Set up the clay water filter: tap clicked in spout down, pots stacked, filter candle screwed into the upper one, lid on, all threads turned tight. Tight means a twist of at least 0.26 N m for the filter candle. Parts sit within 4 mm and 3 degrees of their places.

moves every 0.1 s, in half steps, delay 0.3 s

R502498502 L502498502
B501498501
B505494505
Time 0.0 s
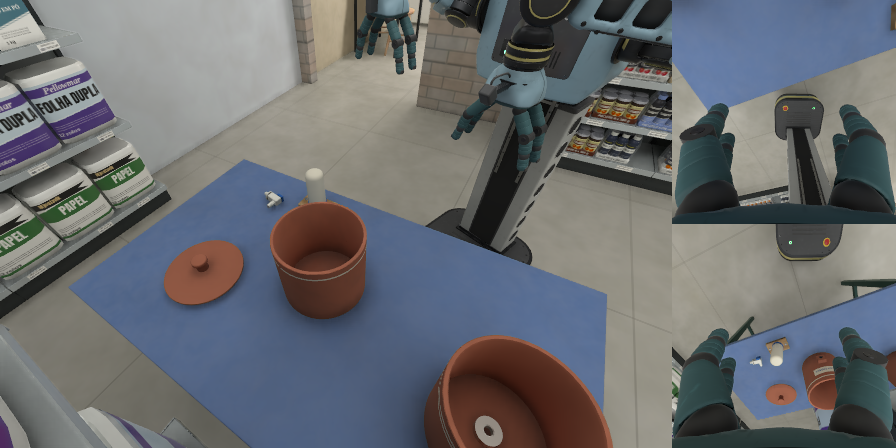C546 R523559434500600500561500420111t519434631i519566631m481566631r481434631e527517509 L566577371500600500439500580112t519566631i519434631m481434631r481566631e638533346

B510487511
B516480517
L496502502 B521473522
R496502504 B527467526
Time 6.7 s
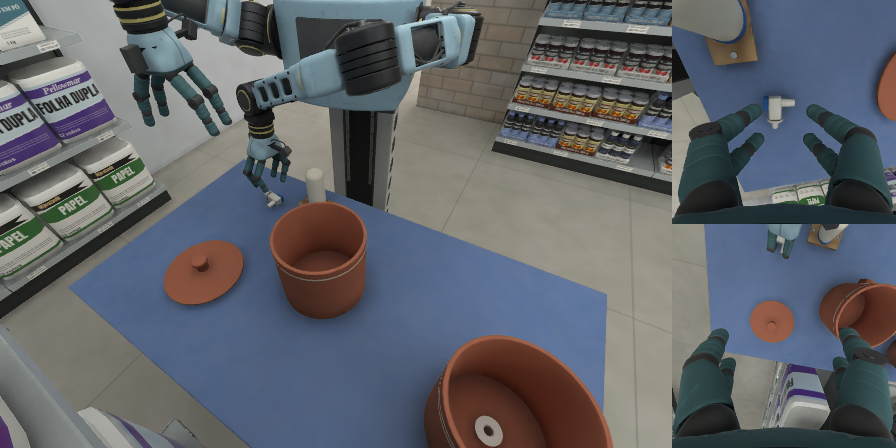C546 R432559373500600500594500467111t519434631i519566631m481566631r481434631e394517438 L448626415493599492437490423046t519531631i519469631m481469631r481531631e510542380

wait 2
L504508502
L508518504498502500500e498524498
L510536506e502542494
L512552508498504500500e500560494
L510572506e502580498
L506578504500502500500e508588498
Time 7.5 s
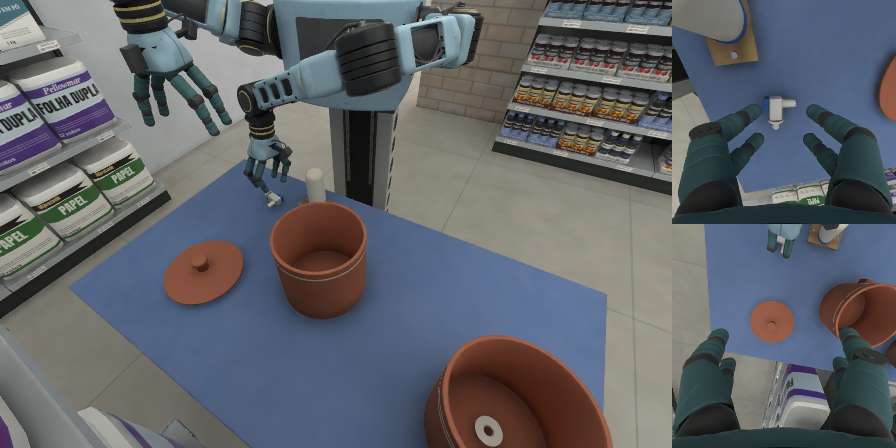C546 R432559373500600500594500467111t519434631i519566631m481566631r481434631e394517438 L448627415493599492437490423046t519531631i519469631m481469631r481531631e510543379

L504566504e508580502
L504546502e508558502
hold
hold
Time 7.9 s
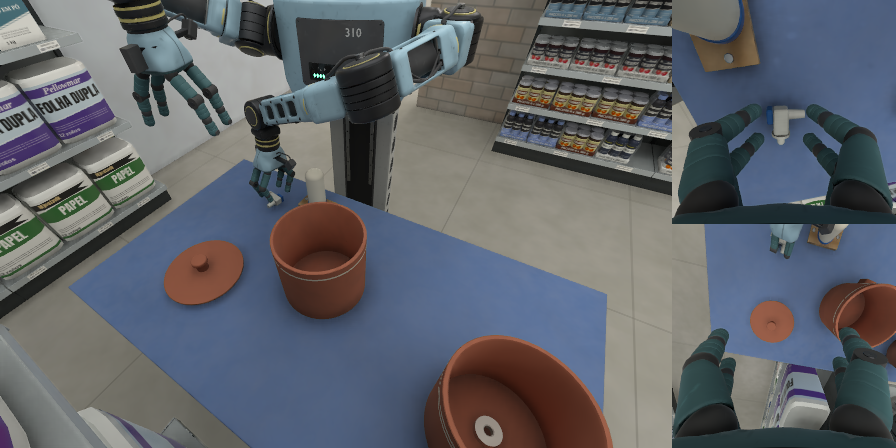C546 R432559373500600500594500467111t519434631i519566631m481566631r481434631e394517438 L449637416493599492435489424046t519531631i519469631m481469631r481531631e511554379

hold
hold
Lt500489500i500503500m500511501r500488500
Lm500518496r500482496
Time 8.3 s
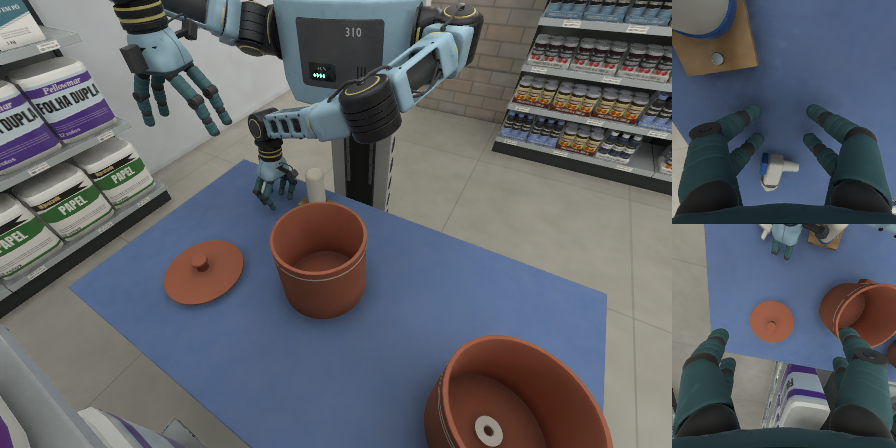C546 R432559373500600500594500467111t519434631i519566631m481566631r481434631e394517438 L449643416494599492435490424046t519531631i519469631m481469631r481531631e512562379

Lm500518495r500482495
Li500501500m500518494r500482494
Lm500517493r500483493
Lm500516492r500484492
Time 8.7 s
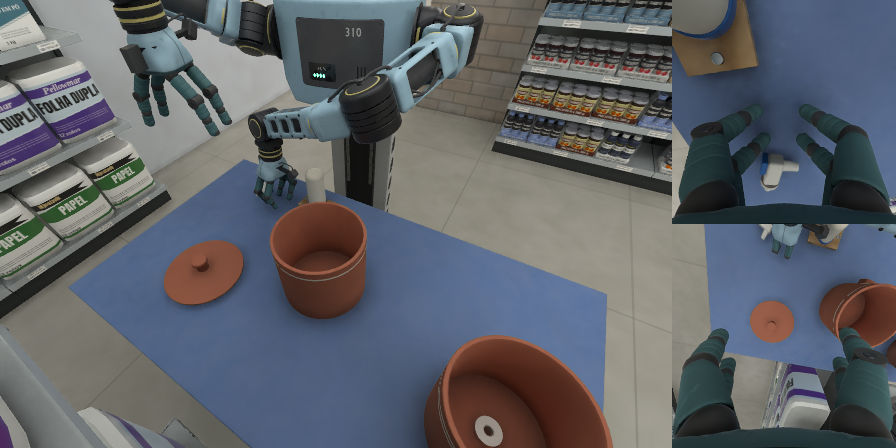C546 R432559373500600500594500467111t519434631i519566631m481566631r481434631e394517438 L449643416493599492435489424035t519522631i519471631m481480630r481519630e512562379

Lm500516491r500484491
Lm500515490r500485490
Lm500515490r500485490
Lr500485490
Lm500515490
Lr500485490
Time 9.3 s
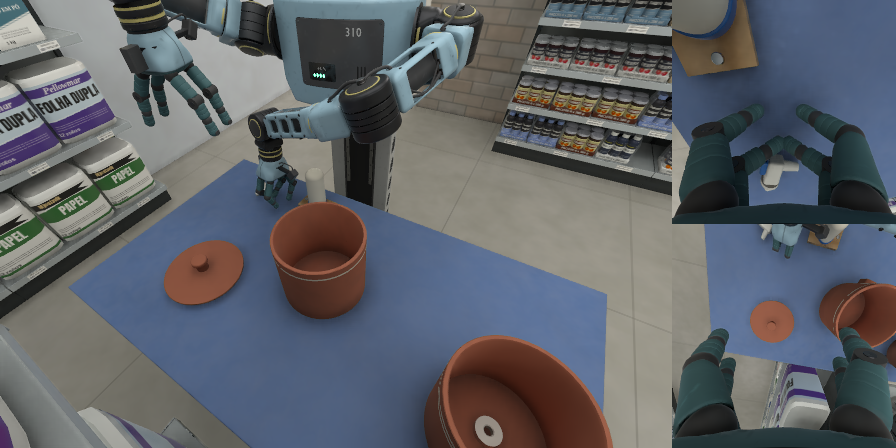C546 R432559373500600500594500467111t519434631i519566631m481566631r481434631e394517438 L449643416493599492435489424032t519520631i519471631m481494624r481505624e512562379

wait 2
L502492502t500511500i500497500m500474507r500527507
L502482502
L502462500i500498500
L502444494
L504432478500502500500m500495500
L507430458500506500500m500499500r500501500
L509440428500508500500
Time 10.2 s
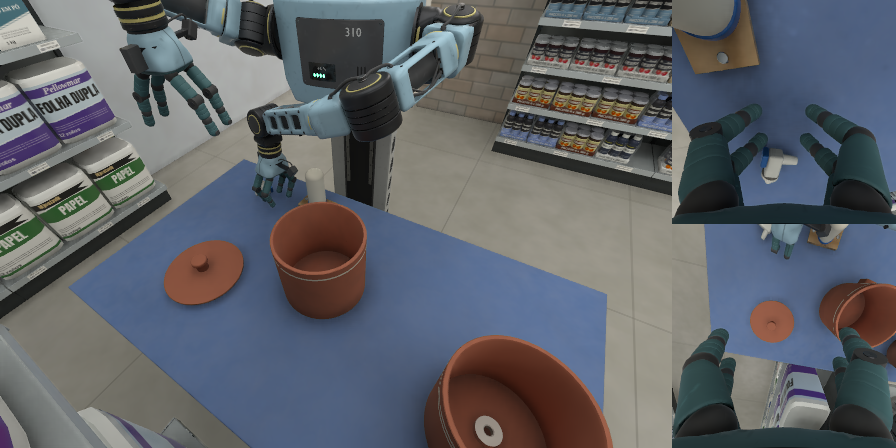C546 R432559373500600500594500467111t519434631i519566631m481566631r481434631e394517438 L449639416493599492435489424045t519530631i519469631m481471631r481529631e512560379

L509454410500508500500
L509472414500506500500
L507482434500506500500
L504492464
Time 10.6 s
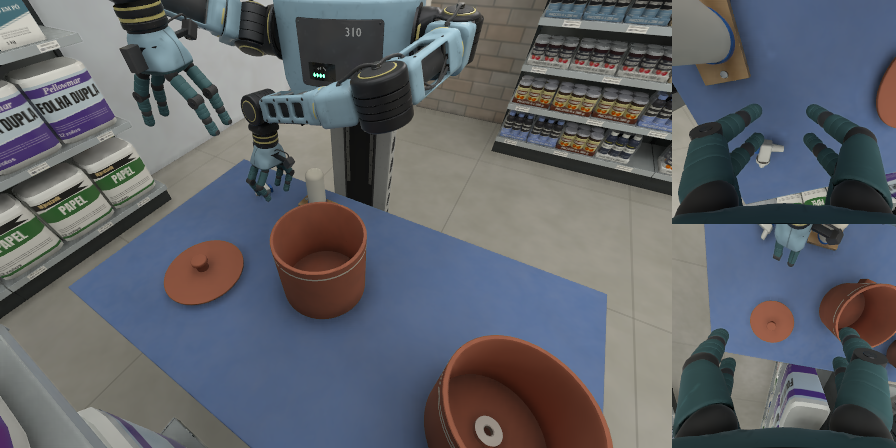C546 R432559373500600500594500467111t519434631i519566631m481566631r481434631e394517438 L450629410493599492434489426045t519531631i519469631m481469631r481531631e516555374

L502496484
hold
hold
hold
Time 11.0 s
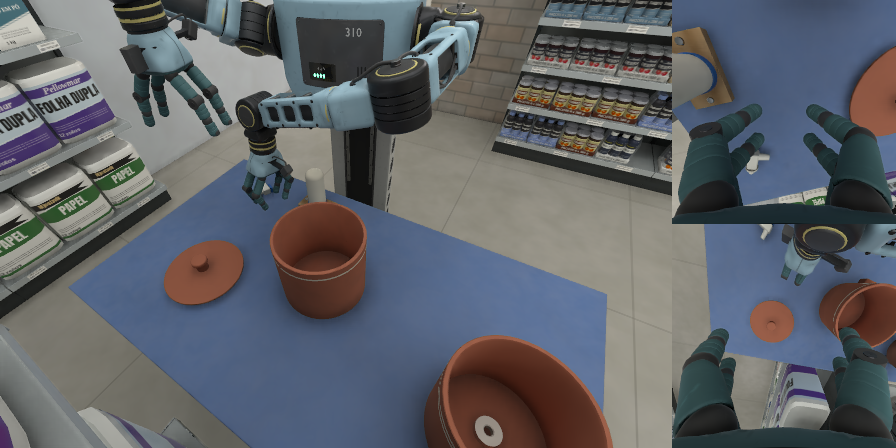C546 R432559373500600500594500467111t519434631i519566631m481566631r481434631e394517438 L451626397493599493431490429045t519531631i519469631m481469631r481531631e522552370

B499500499
B494498489
B484494472
L502498506 B474491454
B468489445
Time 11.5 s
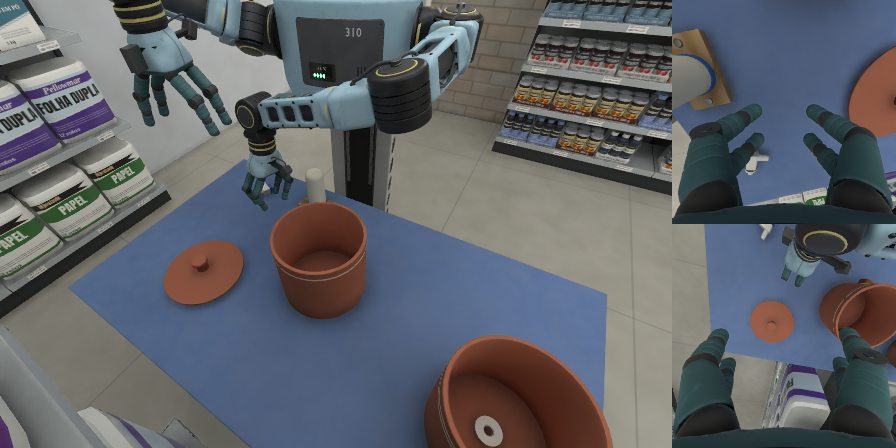C546 R432559373500600500594500467111t519434631i519566631m481566631r481434631e394517438 L451626397493599493431490429045t519531631i519469631m481469631r481531631e522552370

B468489445
B473491454
B483495471
hold
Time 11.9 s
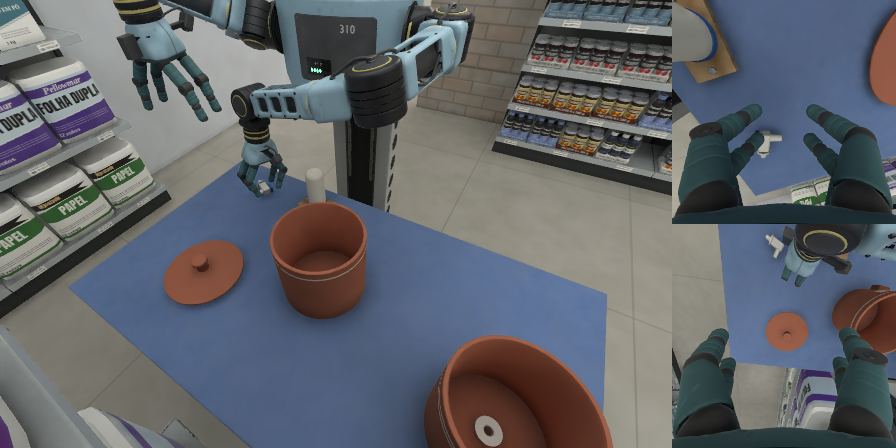C546 R422559392500600500590500457111t519434631i519566631m481566631r481434631e392517461 L444626414492599493423490437045t519531631i519469631m481469631r481531631e512552378

hold
hold
hold
hold
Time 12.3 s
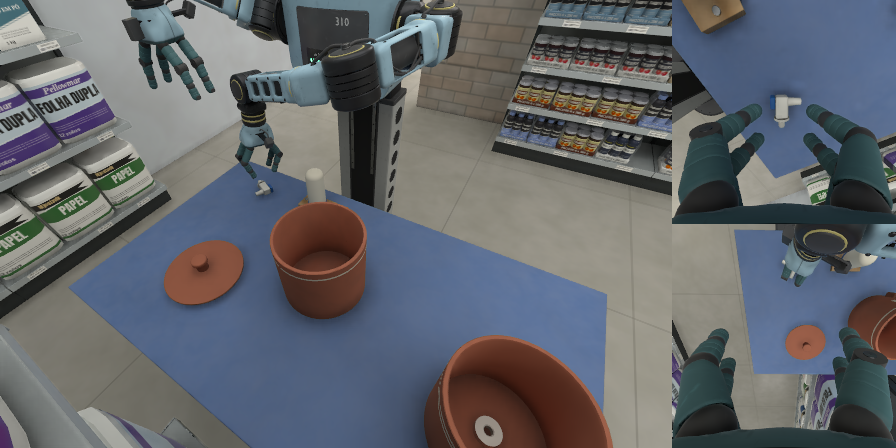C546 R417559410500600500586500448111t519434631i519566631m481566631r481434631e393517480 L440625429491599494418489444045t519531631i519469631m481469631r481531631e504552387

hold
hold
hold
hold
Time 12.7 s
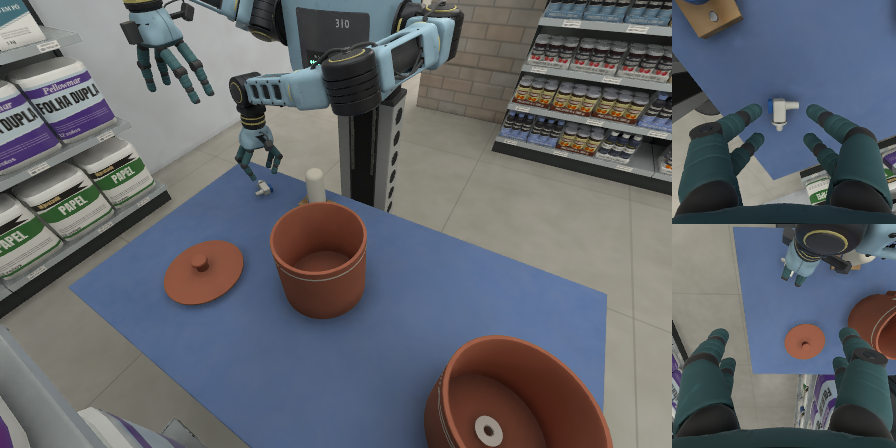C546 R416559408500600500586500449111t519434631i519566631m481566631r481434631e392517479 L440626428491599494418490444045t519531631i519469631m481469631r481531631e504552386

hold
hold
hold
hold
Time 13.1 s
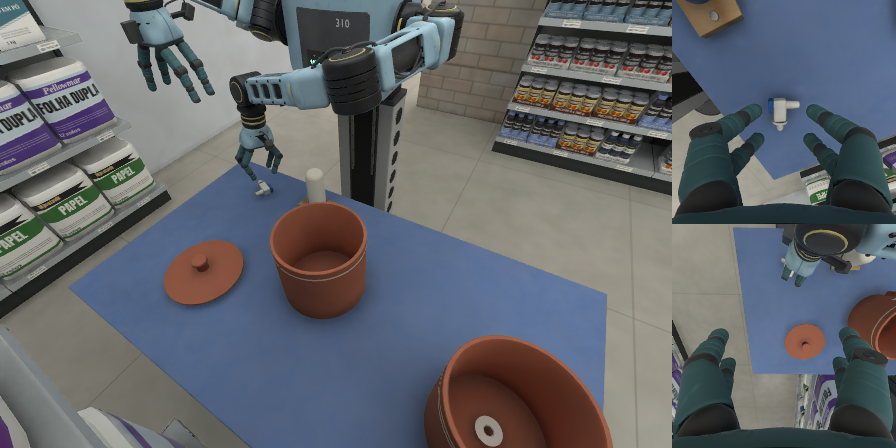C546 R417559408500600500586500449111t519434631i519566631m481566631r481434631e392517479 L440626427491599494418490444045t519531631i519469631m481469631r481531631e504552386

hold
L502520502
L500544504
L500576504
L502590504500502500500
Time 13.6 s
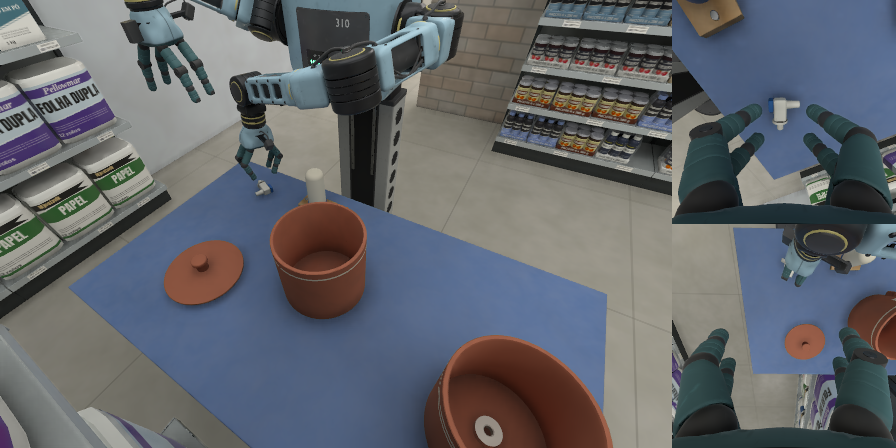C546 R417559408500600500586500449111t519434631i519566631m481566631r481434631e392517479 L440626428491599494418490444045t519531631i519469631m481469631r481531631e504552386

L502578502
L502552502
L504526500
hold
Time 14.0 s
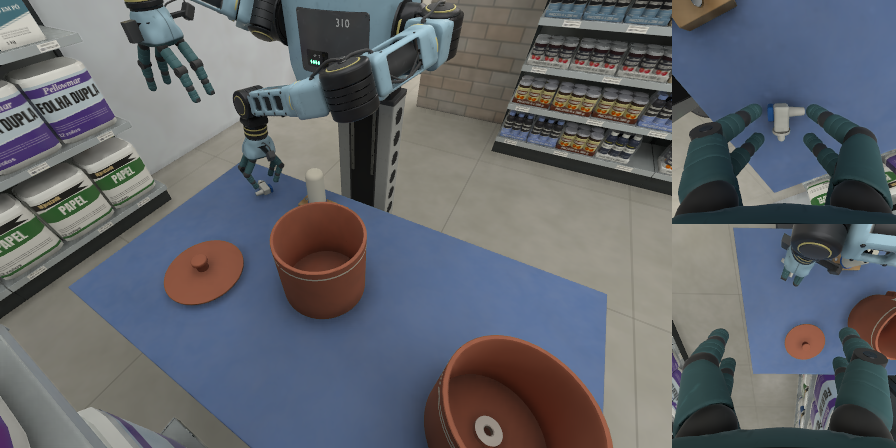C546 R416559408500600500586500449111t519434631i519566631m481566631r481434631e392517479 L440636428492599494418490444045t519531631i519469631m481469631r481531631e503558388

hold
hold
L502498502
hold
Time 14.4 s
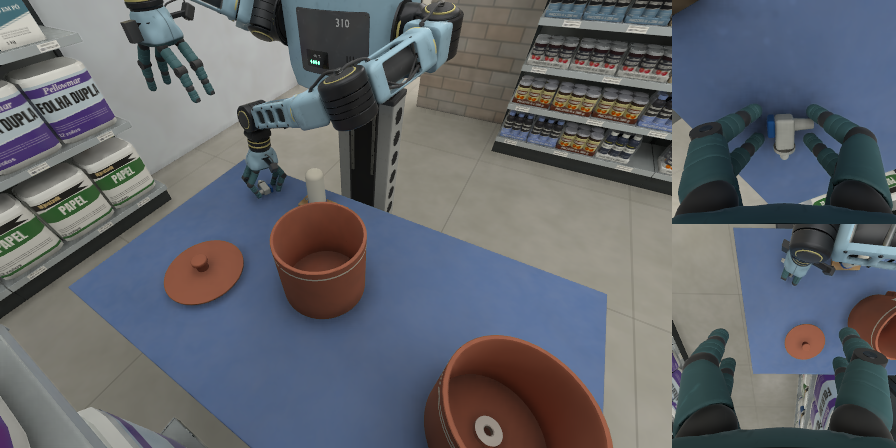C546 R417559408500600500586500449111t519434631i519566631m481566631r481434631e392517479 L440643428492599494417490445045t519531631i519469631m481469631r481531631e502561389

Lt500489500i500502500m500511500r500488500
Lm500518496r500482496
Li500502500m500518495r500482495
Lm500518494r500482494
Lm500517493r500483493
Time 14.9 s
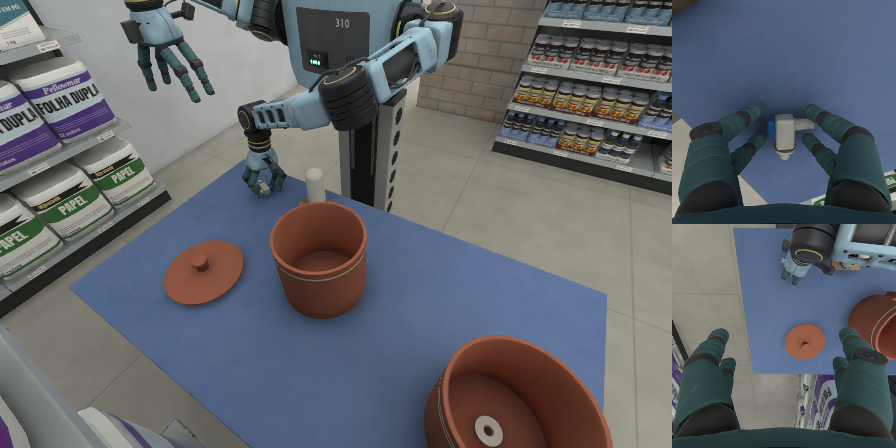C546 R417559408500600500586500449111t519434631i519566631m481566631r481434631e392517479 L440643428491599494417490445043t519529631i519469631m481471631r481529631e502561389

Lm500517493r500483493
hold
hold
hold
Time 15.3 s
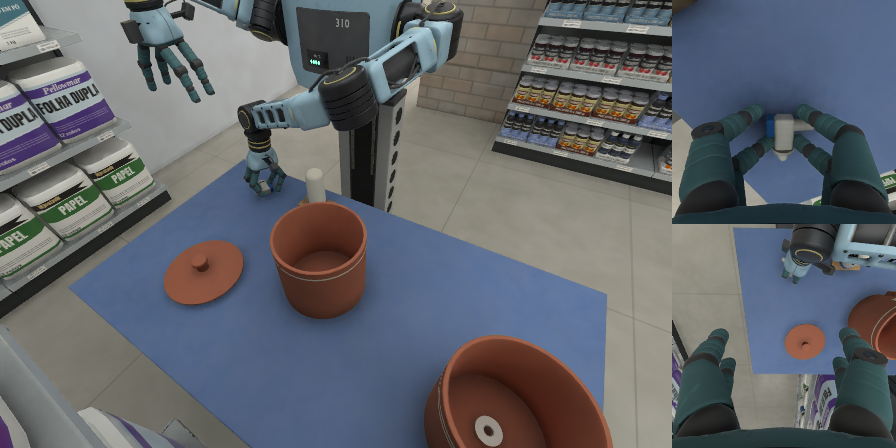C546 R417559408500600500586500449111t519434631i519566631m481566631r481434631e392517479 L440643428491599494417490445033t519520631i519471631m481483629r481516629e502561389

hold
R508508488500490502500t500512500i500488500m500488500r500512500 L502488500
R514518470498476504500 L504472498502498502500
R525536440496454508500t500511500i500489500m500489500r500511500 L508444494512488506500
R535552412494434510500t500510499i500490499m500490499r500510499 L518422488524474514500
R543566393494420514500t500511500i500490500m500490500r500510500 L536410474544456521500
R548572383494412516500t500511500i500489500m500489500r500511500 L557406463562442527500
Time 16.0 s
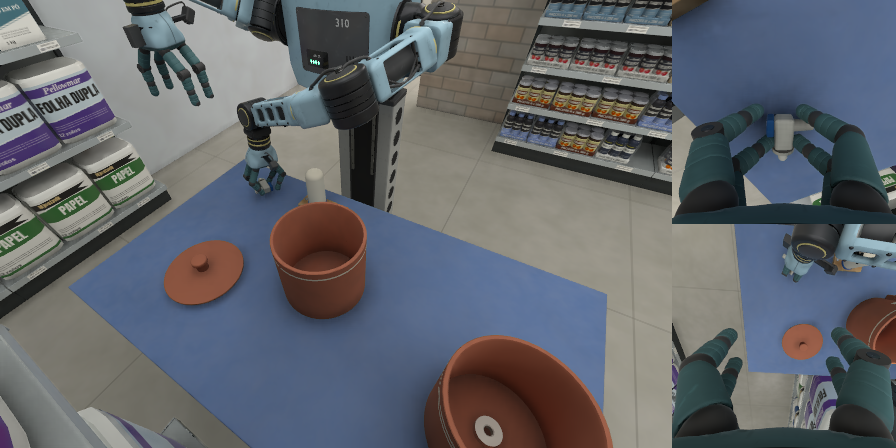C546 R417561405499600500590501455095t519445631i519556632m481556632r481444632e393517478 L440640428491599495418490444033t519520631i519471631m481484629r481516629e503560389

R550576379496408518500t500512500i500489500m500489500r500511500 L571410451576432525500
R550576379496406518500t500511500i500489500m500489500r500511500 L581412447586430521500
R548574383498408520500t500511500i500489500m500489500r500511500 L583416443592432513500
R544570389498414520500t500505500i500490500m500490500r500510500 L585420443596438507500
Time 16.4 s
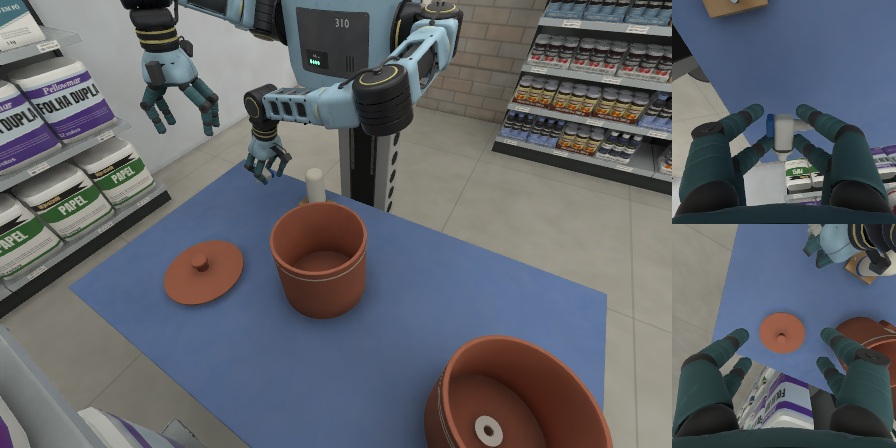C546 R423572388493600496600507499071t519457631i519545631m481545631r481455631e398520463 L445626424478596516435498424033t519520631i519471631m481484629r481516629e517557377

R535556412498430518500t500504500i500495500m500495500r500505500 L585422443598442501500
R525540436498450512500 L583422443602448495500
R512520466498472508500t500507499i500493499m500493499r500507499 L583422445606456489500
R504508486t500501500i500498500m500498500r500502500 L581422445608464485500
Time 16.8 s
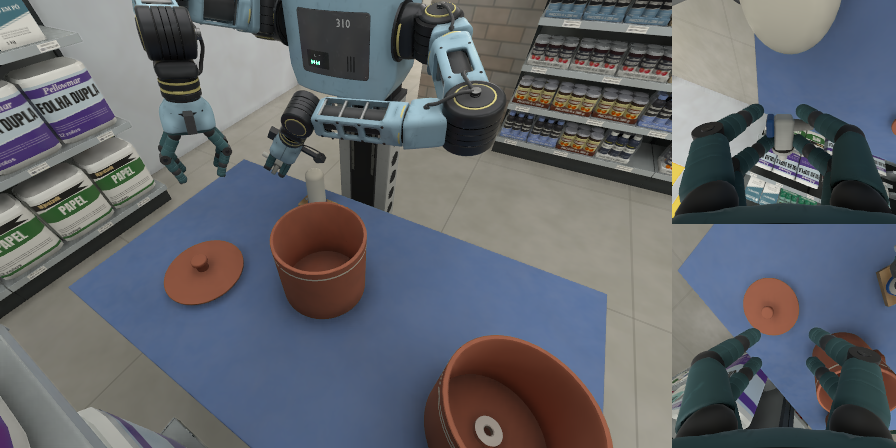C546 R431584368486599490586517548048t519468631i519533632m481533632r481467632e409527447 L459611416458576549467537413033t519520631i519471631m481484629r481516629e551563369

R500502498t500499500 L579422445610474481500
Rr500499500 L575426447606482479500
Ri500501500m500501500 L563438457590490483500
L546452467568494487500
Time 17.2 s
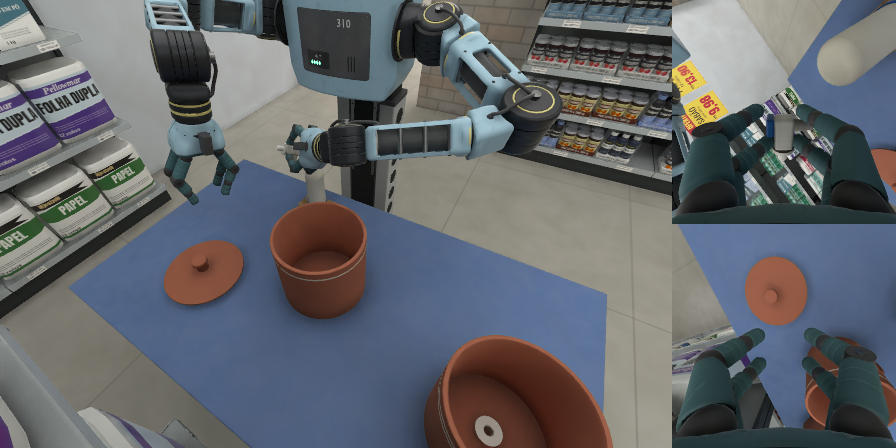C546 R433588361484598488576520562040t519472631i519529631m481529631r481471631e416531440 L472598407445542572490583444032t519520631i519471631m481484629r481516629e576567375

L526472482542498493500
hold
hold
hold
